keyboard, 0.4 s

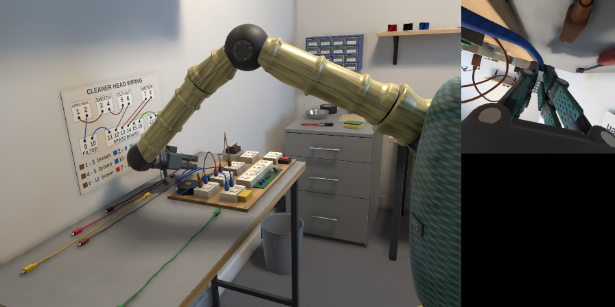R -170 445 1292, 57 36 74, -79 1 61, 11. Camera 499, -2 31 95, 100 6 0

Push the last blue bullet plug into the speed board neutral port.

> d5 r92 w7 k15 e2 j12 x11
